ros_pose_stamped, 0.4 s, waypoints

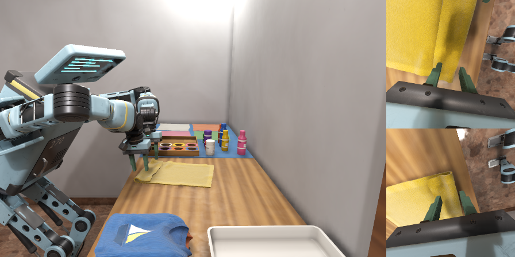R 488 -75 48, 11 11 -99, -99 8 -10, 43. L 500 71 46, 9 -13 -99, -99 7 -10, 41. Base. Camera 775 -1093 455, -6 97 -22, 100 7 2
right_pose: {position: {x: 0.4876, y: -0.0746, z: 0.0478}, orientation: {x: -0.677, y: 0.732, z: 0.003, w: 0.076}}
right_gripper: {position: 0.0433}
left_pose: {position: {x: 0.5002, y: 0.0713, z: 0.0464}, orientation: {x: 0.679, y: -0.730, z: 0.077, w: 0.010}}
left_gripper: {position: 0.0415}
base: {forward: 0.0000, left: 0.0000, turn_left: 0.000}

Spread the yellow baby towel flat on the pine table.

right_pose: {position: {x: 0.4876, y: -0.0746, z: 0.0458}, orientation: {x: -0.677, y: 0.733, z: 0.021, w: 0.063}}
left_pose: {position: {x: 0.5002, y: 0.0713, z: 0.0444}, orientation: {x: 0.680, y: -0.730, z: 0.063, w: 0.023}}
base: {forward: -0.0003, left: 0.0001, turn_left: 0.000}
